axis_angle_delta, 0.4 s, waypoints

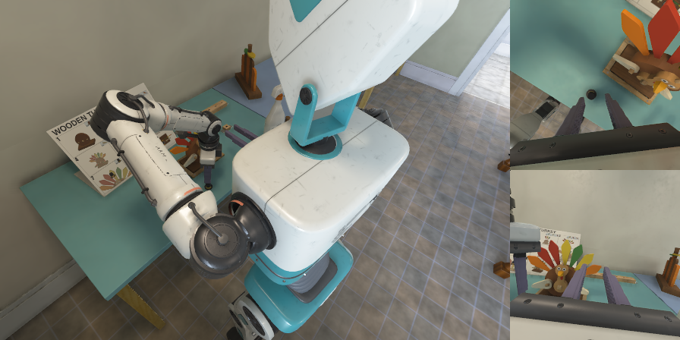R 505 -151 159, 99 15 1, 15 -99 0, 40. L 443 15 72, 10 2 -100, 79 -61 6, 49. Base. Camera -101 334 820, 45 -48 -75, -66 -74 7

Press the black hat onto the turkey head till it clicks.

right position: 0.0 0.0 -0.1
left position: -1.5 -0.3 -0.6; rotation: 0.68 -0.44 -0.58 20.1
base: 0.0 0.0 0.0
